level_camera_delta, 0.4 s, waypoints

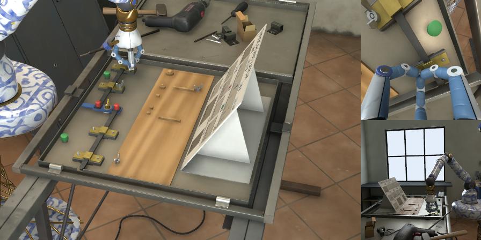R -160 1099 1741, 0 100 0, -24 0 97, 3, tips 0 -12 130, 7 4 128, -7 3 128. Base. Camera 2024, 1 61 80, 100 -1 0

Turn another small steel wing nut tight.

R503502507500587500509t500499501i505503503m495503503
